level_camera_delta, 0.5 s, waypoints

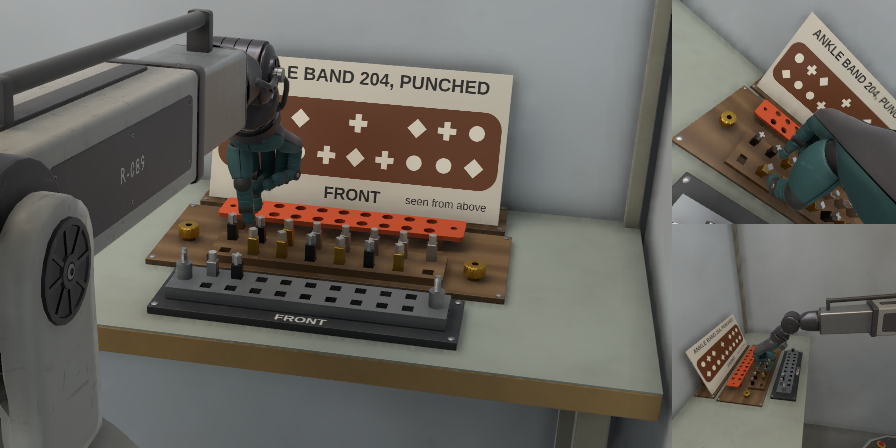R -85 530 1239, 0 100 -1, 19 1 98, 8, tips 15 28 122, 15 67 123, 6 36 86, -8 31 78, -18 32 70. Base. Camera 604, 1 41 91, 100 -3 0

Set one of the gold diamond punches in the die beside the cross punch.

R501541504501500500501t500500500i500500500m500500499r499500499l500500500
